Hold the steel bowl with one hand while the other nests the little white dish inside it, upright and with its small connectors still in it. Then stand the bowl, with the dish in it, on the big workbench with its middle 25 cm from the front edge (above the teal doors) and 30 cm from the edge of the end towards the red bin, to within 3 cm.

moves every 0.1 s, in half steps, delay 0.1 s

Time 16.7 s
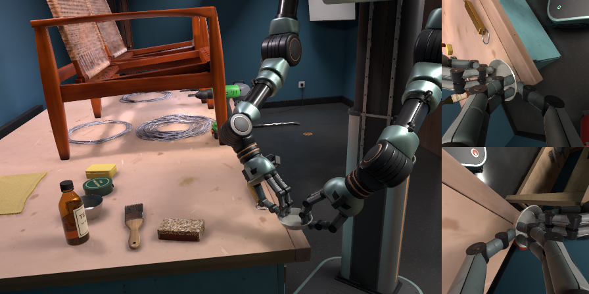C519 R533618457543579457556439444000t500492644i512509646m488508646e547529538 L549618444447575540561566456000t500509645i512492647m488493646e625528467

R500496502t500506497i500494497m500494497
Rt500501500i500499500m500499500
R501496504t500498500i500501500m500501500
R499494504t500497500i500503500m500503500 L502498501
R494482510t500496500i500504500m500504500
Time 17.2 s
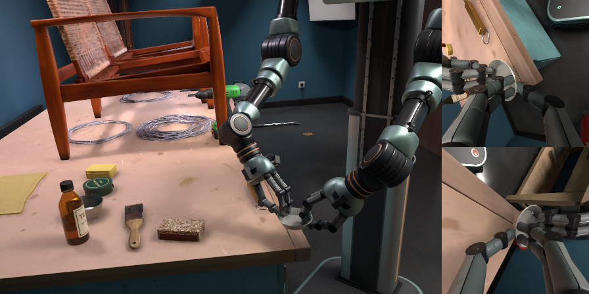C519 R533617457543579456556439444002t500491645i512510647m488510647e547529539 L549618444447575540561566456000t500509645i512492647m488493646e625528468

R486468518t500492500i500508500m500508500
R474452529500504498500t500484501i500515500m500516500
R459440534499512494500t500477501i500522500m500522500
R445438538496524484500t500473500i500526500m500526500
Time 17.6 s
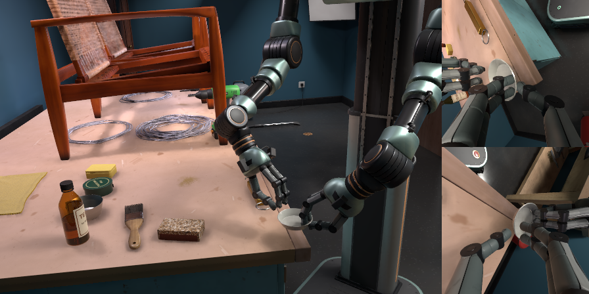C519 R530611460543579456555439443019t500482645i512518647m488518647e549532544 L549618444447575540561566456000t500509645i512492647m488493647e625528467

R434442534496538474500t500472500i500528500m500528500
R425448532495546470500t500472500i500529500m500528500
R421452529496546472500t500472500i500529500m500528500
R420454527494546473500i500520499m500520499
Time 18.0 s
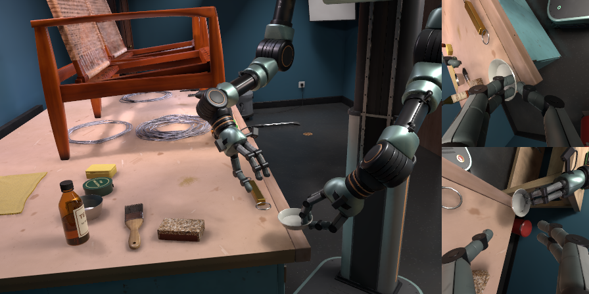C519 R516599467541571443529430434084t500449646i512550647m488550647e543534557 L549618444447575540561566456000t500509645i512492647m488493647e625528467

R422456527494546475500t500489499
R424458526496546474500t500496499
R422456525496546474500
R418458526494548473500t500499500m500501500
